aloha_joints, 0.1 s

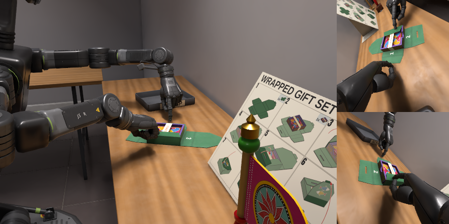R joints 100 85 -94 129 60 -36 32, 486 -274 782, 21 11 -97, 87 42 24, 0, tips 33 78 95, 29 111 121, 5 40 64, -10 38 59, -22 37 55. L joints 102 7 -82 49 101 -74 -45, 640 -14 785, -2 17 -98, -9 98 17, 0, tips 33 -78 95, 29 -109 121, 6 -40 64, -10 -38 58, -22 -37 55. Torso joints 129. Base. Camera 299 -1102 1211, 28 89 -35, 95 -31 -2
[1.773, 0.123, -1.424, 0.861, 1.766, -1.299, -0.783, 0.00, 0.033, -0.078, 0.095, 0.029, -0.109, 0.121, 0.006, -0.040, 0.064, -0.010, -0.038, 0.058, -0.022, -0.037, 0.055, 1.743, 1.483, -1.648, 2.251, 1.044, -0.631, 0.559, 0.00, 0.033, 0.078, 0.095, 0.029, 0.111, 0.121, 0.005, 0.040, 0.064, -0.010, 0.038, 0.059, -0.022, 0.037, 0.055, 0.129, 0.000, 0.000, 0.000]

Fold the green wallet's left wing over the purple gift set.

[1.765, 0.118, -1.426, 0.871, 1.759, -1.288, -0.771, 0.00, 0.033, -0.078, 0.095, 0.030, -0.109, 0.122, 0.006, -0.040, 0.065, -0.010, -0.038, 0.058, -0.022, -0.038, 0.055, 1.742, 1.473, -1.653, 2.242, 1.048, -0.659, 0.560, 0.00, 0.033, 0.079, 0.095, 0.026, 0.100, 0.124, 0.005, 0.040, 0.064, -0.010, 0.038, 0.059, -0.022, 0.037, 0.055, 0.128, 0.000, 0.000, 0.000]
